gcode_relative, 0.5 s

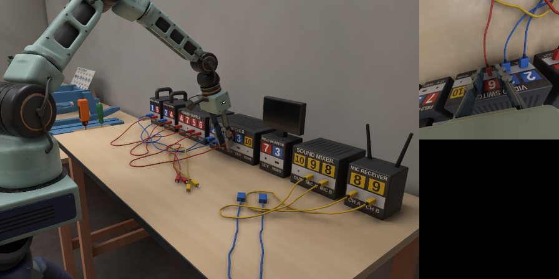R 650 92 65, 31 -1 -95, 1 100 -1, 34. Base. Camera -70 -751 415, 59 75 -30, 79 -61 0

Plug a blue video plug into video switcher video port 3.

G91 G1 X-46.5 Y-35.2 Z35.4 A0.3 B0.1 C5.8 S33.9
